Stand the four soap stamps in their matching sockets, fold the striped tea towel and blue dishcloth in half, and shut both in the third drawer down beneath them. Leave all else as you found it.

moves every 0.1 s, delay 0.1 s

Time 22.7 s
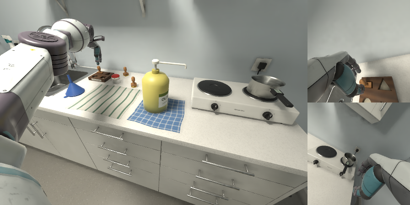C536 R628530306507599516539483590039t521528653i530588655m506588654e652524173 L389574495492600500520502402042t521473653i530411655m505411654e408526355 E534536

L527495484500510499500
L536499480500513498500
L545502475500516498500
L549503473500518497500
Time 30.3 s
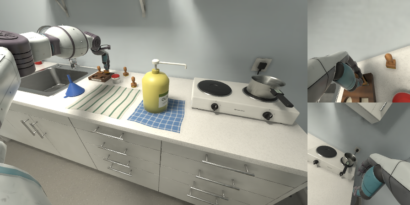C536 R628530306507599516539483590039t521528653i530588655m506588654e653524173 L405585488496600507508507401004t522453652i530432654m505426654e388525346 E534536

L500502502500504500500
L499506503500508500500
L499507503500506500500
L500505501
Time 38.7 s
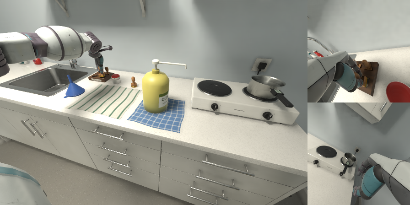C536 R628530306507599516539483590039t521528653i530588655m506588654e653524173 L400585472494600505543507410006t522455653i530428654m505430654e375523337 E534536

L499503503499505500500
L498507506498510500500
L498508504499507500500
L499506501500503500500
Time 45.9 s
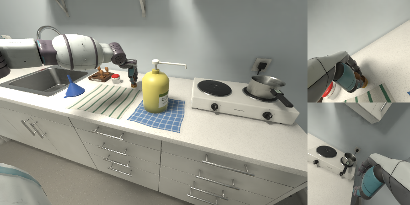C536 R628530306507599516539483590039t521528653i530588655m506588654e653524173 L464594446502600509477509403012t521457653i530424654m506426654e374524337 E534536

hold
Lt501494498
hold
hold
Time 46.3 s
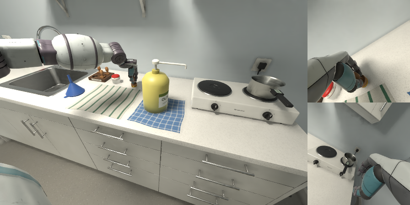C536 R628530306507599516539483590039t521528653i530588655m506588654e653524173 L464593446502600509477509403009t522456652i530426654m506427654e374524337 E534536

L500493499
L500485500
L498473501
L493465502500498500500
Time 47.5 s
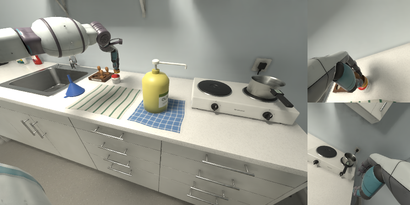C536 R628530306507599516539483590039t521528653i530588655m506588654e653524173 L431572459499600507511507401006t522454652i530427654m505429654e370522333 E534536

L449489521500484502500
L449489521500484502500
L449489521500484502500
L449490521500484502500
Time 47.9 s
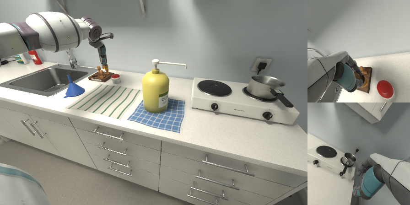C536 R628530306507599516539483590039t521528653i530588655m506588654e653524173 L409567468496600505535506406006t522454652i530427654m505429654e371520334 E534536

L451493521500484502500e516497511
L454498519500485502500e517499512
L464508515501488502500
L475516511501492501500
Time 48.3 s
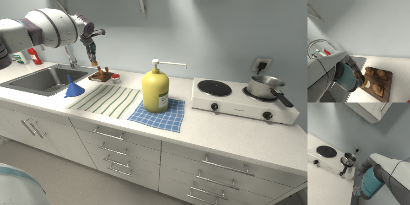C536 R628530306507599516539483590039t521528653i530588655m506588654e653524173 L388565476494600503554506416006t522454652i530427654m505429654e378518338 E534536

L486523506501496501500
L493526503500498501500
L497527501
L499526500
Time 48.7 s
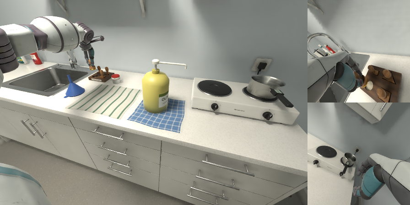C536 R628530306507599516539483590039t521528653i530588655m506588654e653524173 L382575478494600503559506420006t522454652i530427654m505429654e381520341 E534536

L500522500
L500517500
L501509500
Lt499492498m501504498
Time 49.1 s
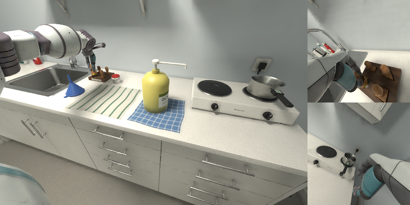C536 R628530306507599516539483590039t521528653i530588655m506588654e653524173 L382584478493600503559506420006t522454652i530427654m505429654e381523341 E534536

hold
hold
L498503501
L497508502
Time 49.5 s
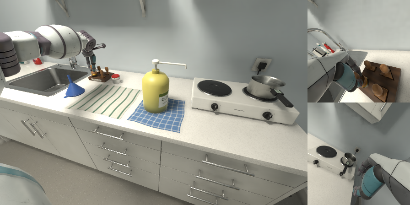C536 R628530306507599516539483590039t521528653i530588655m506588654e653524173 L382585478493600503559507420006t521455652i530427654m506429654e380523341 E534536

L498508502
L500505501
L500504500
L500506499
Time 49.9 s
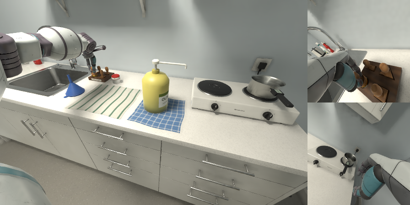C536 R628530306507599516539483590039t521528653i530588655m506588654e653524173 L382588479493600503559506420006t521455653i530427654m506429654e381524342 E534536

L500507499
L500506500
L499504500
hold
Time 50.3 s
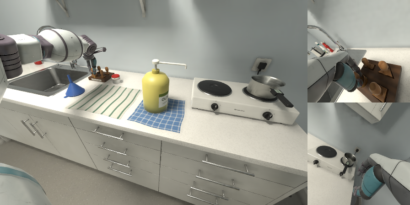C536 R628530306507599516539483590039t521528653i530588655m506588654e653524173 L382591479493600503559506420006t521455653i530427654m506429654e381525342 E534536

hold
hold
hold
L500503500
L500507500t500494498i500504499m500503498
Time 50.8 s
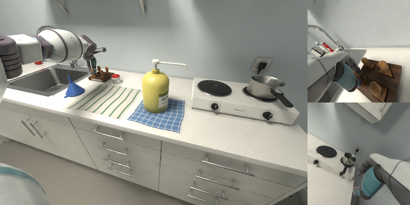C536 R628530306507599516539483590039t521528653i530588655m506588654e653524173 L382591479493600503559507420006t521455653i530427654m506429654e381525342 E534536

Lt500498500i500501500m500501500
L500500500t500501500i500499500m500499500
hold
Lt500501500i500499500m500499500
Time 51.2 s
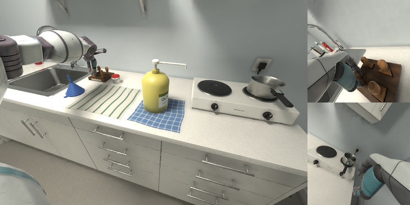C536 R628530306507599516539483590039t521528653i530588655m506588654e653524173 L382592479493600503559506420009t521456653i530426654m506427654e381525342 E534536

L502499501t500501500i500499500m500499500
L504499501t500503500i500497500m500497500
L503499501t500508500i500492500m500492500
Lt500513500i500488500m500487499
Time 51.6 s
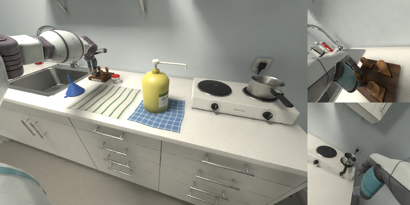C536 R628530306507599516539483590039t521528653i530588655m506588654e653524173 L383592479493600503559506420013t521458653i530424654m506425654e382525342 E534536

Lt500513500i500487500m500483499
Lt500510500m500489500
Li500497500m500496500
Lm500502501
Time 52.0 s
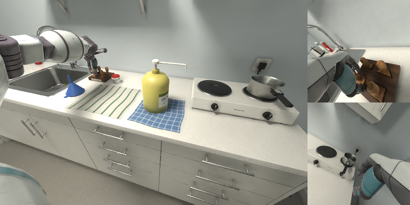C536 R628530306507599516539483590039t521528653i530588655m506588654e653524173 L382592479493600503559507420042t521472653i530410654m506409654e382525342 E534536

L500499500
L500494500
L500485500
L500472500
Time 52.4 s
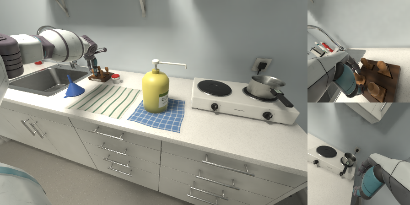C536 R628530306507599516539483590039t521528653i530588655m506588654e653524173 L382590479493600503559507420042t521473653i530411654m506411655e382525342 E534536

L501462499t500499500m500502500
L508459497t500496500i500504500m500504500
L517463493500501500500
L532474487500502500500t501500500i500499500m500501500
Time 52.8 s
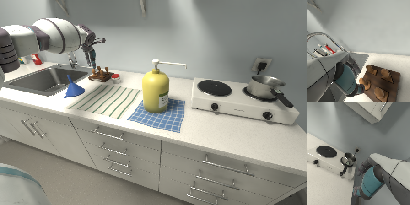C536 R628530306507599516539483590039t521528653i530588655m506588654e653524174 L385575478494600503559507420038t521471653i530413654m506414655e381520341 E534536

L543485482499503501500t501497500i500501500m500502500e493496494
L550492480499503500500t500500501m500501500
L552494479500503500500t500499500i500501500
L553494479500504500500t500494499i500504500m500502499
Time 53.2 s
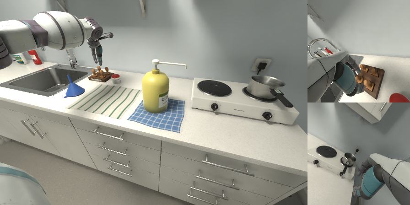C536 R628530306507599516539483590039t521528653i530588655m506588654e653524173 L403568471493600504556507417034t522469653i530414654m506415655e379517338 E534536

L552493478499504500500t500499500i500501501m500499500
L553493478499503499500t500501500
L553494479499503499500i500499500
L553494479499504499500
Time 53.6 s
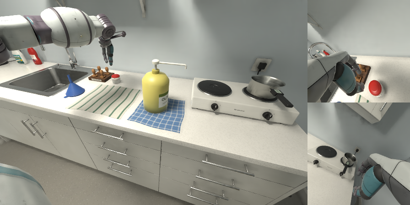C536 R628530306507599516539483590039t521528653i530588655m506588654e653524174 L426565462493600505551508415033t522468653i530415655m506415654e379514338 E534536

L552494479499504500500e512492505
L552493479499503500500
L552494479499503499500
L553493479500504499500
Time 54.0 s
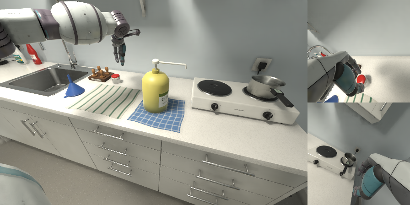C536 R628529306507599516539483590039t521528653i530588655m506588654e653524173 L448562452494600505547508412034t522469653i530415654m506415655e384509340 E534536

L552493479500504500500
L551493479500503500500e522488508
L551493479499503500500e523489508
L551494479499503500500
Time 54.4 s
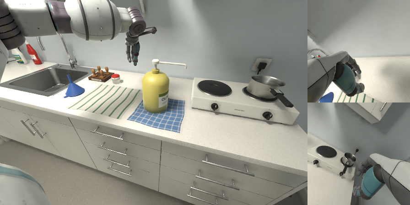C536 R628530306507599516539483590039t521528653i530588655m506588654e653524174 L471559443494600507542508410034t522469653i530415654m506415655e393504343 E534536

L551493479500503499500
L552493479500504499500
L551492479500504500500
L552493479500503500500e533489507
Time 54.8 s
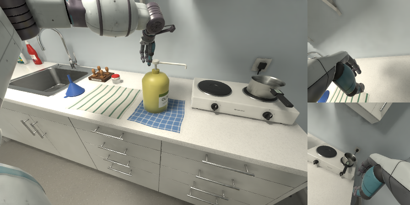C536 R628530306507599516539483590039t521528653i530588655m506588654e653524174 L494556434495600507538508408034t522469653i530415654m506415655e404498346 E534536

L552493479500503500500e533490506
L551494479500504500500e533490505
L550493478500505499500
L549496475500505499500
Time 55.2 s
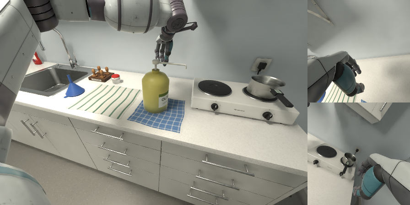C536 R628530306507599516539483590039t521528653i530588655m506588654e652524173 L516553425495600507533509406034t522469653i530415654m506415655e419493349 E534536

L548497473500506500500
L547499470500508500500
L545501467501510499500e522497501
L542504464501512499500
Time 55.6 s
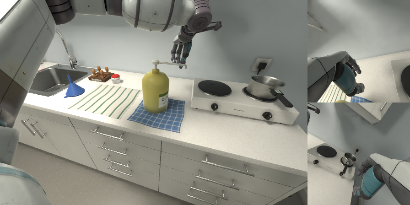C536 R628530307507599516539483590039t521528653i530588655m506588654e652524174 L537552413496600508522509403034t522469653i530415654m506415655e433488349 E534536

L538507461501513499500
L532510458501515499500
L527513454501517499500
L520516454501519499500e495505502
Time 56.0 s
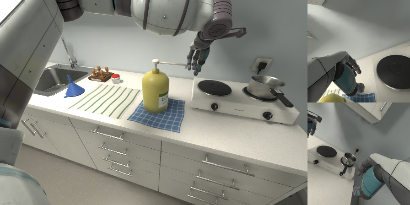C536 R628530306507599516539483590039t521528653i530588655m506588654e652524174 L553556395499599511502511401034t522469653i530415654m506415655e439487349 E534536

L513518454500520499500
L506521456500519498500
L502522458500519498500
L497523459500520499500
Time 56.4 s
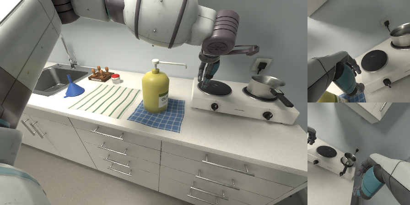C536 R628530306507599516539483590039t521528653i530588655m506588654e653524173 L559563375504599513474514404034t522469653i530415654m506415655e437488349 E534536

L493523459501520499500e477514504
L489524460501519499500e476516504
L487525462500519499500e475517503
L487524464500518499500e476517503
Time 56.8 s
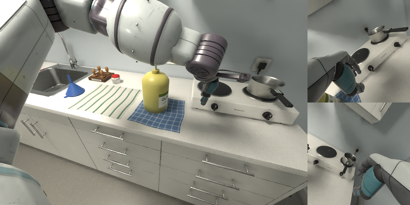C536 R628530306507599516539483590039t521528653i530588655m506588654e653524173 L556573358508599514448516416034t522469653i530415654m506415655e428493351 E534536

L488521468500516499500e478515502
L491516477500512499500e484512501
L494510486499508500500e489510501
L497504494e494504500
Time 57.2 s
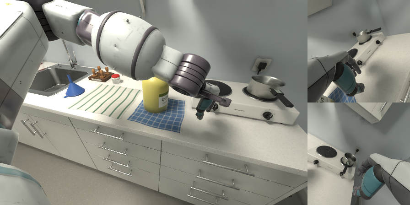C536 R628530306507599516539483590039t521528653i530588655m506588654e653524173 L552581346512598513431518430034t522470653i530415654m506415655e420499352 E534536

hold
hold
L500500500500500500500
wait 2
B498502502
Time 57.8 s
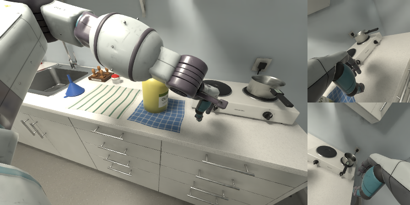C536 R628530306507599516539483590039t521528653i530588655m506588654e653524174 L552582345512598512430517431034t522470653i530415654m506415655e419500352 E534536

B494507505
B489512508
B485516511
B481520514
